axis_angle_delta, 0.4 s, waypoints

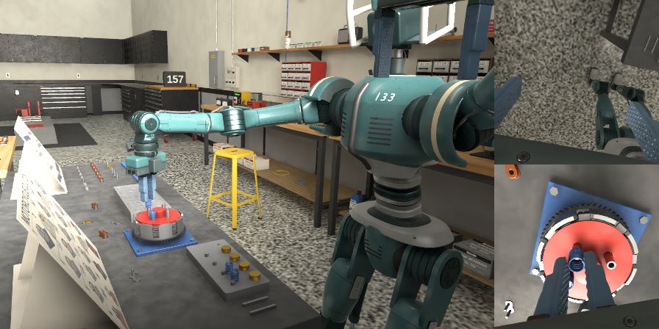R 602 -322 1006, 0 1 -100, -86 -52 -1, 17. L 435 408 1361, 0 0 -100, 0 -100 0, 110. Base. Camera 836 738 1355, -45 -86 -23, -89 46 1

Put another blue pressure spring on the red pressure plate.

right position: 0.0 0.0 -2.2; gripper: 0.0
left position: 0.0 0.0 0.0
base: 0.0 0.0 0.0
